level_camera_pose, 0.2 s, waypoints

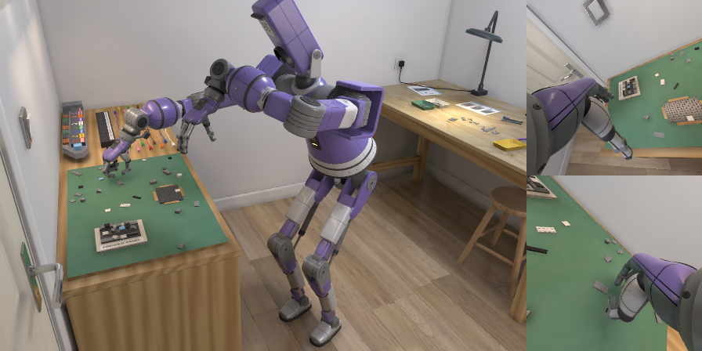R -534 737 1437, 0 100 0, -79 0 -61, 12, tips 18 28 107, 18 66 108, 7 44 74, -10 40 66. L -201 515 1225, 0 100 0, 74 0 67, 96, tips 15 12 123, 21 -106 124, 4 -106 125, -13 -107 122. Base. Camera 766, 0 46 89, 100 0 0
R366684609500600500421500439012t500500500i500500500m500500500r500500500 L450629556500600500574500567096t500500500i500500500m500500500r500500500 B500500500

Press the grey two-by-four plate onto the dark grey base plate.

R366684609500600500421500439013r500501499
